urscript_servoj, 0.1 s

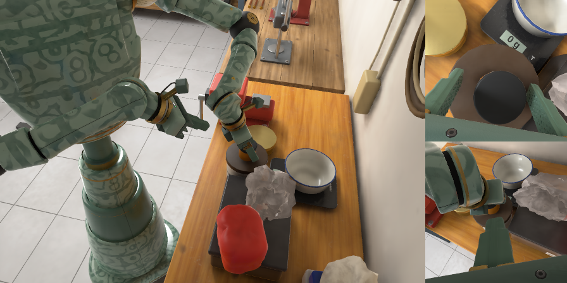R joints 62 3 -80 97 -142 59 -5, 361 217 319, 13 77 -62, 99 -16 1, 0. L joints 33 60 -62 114 71 -112 -19, 358 381 147, 15 40 -91, 95 -31 2, 79. Torso joints 598. Camera 881 -85 878, -59 37 -72, 53 85 1
servoj([1.0880, 0.0480, -1.3898, 1.6921, -2.4793, 1.0264, -0.0919]) # right
rq_move(255) # right
servoj([0.5758, 1.0458, -1.0863, 1.9898, 1.2477, -1.9624, -0.3258]) # left
rq_move(71) # left
set_torso([0.598])

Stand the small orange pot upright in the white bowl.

servoj([1.0877, 0.0473, -1.3900, 1.6906, -2.4792, 1.0258, -0.0923]) # right
servoj([0.5752, 1.0375, -1.1009, 2.0042, 1.2210, -1.9892, -0.3263]) # left
